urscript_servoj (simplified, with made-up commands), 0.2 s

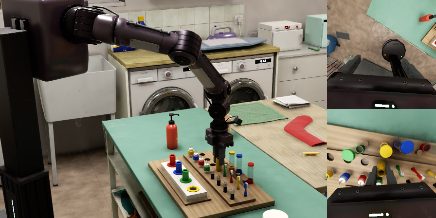R joints 72 50 -117 65 -48 5 121, 481 -409 73, 0 0 -100, -19 -98 0, 22. L joints -1 135 22 124 -73 46 141, 369 299 534, 0 0 -100, 0 -100 0, 110. Torso joints 920. Base. Camera -718 -1385 809, 65 69 -32, 72 -69 -3
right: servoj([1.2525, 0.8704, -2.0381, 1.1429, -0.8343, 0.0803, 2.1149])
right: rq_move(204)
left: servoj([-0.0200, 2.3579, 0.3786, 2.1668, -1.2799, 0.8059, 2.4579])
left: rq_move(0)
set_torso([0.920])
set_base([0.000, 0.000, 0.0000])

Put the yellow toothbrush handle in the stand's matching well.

right: servoj([1.2569, 0.8748, -2.0366, 1.1509, -0.8387, 0.0773, 2.1161])
right: rq_move(255)
set_base([0.000, 0.000, -0.0003])
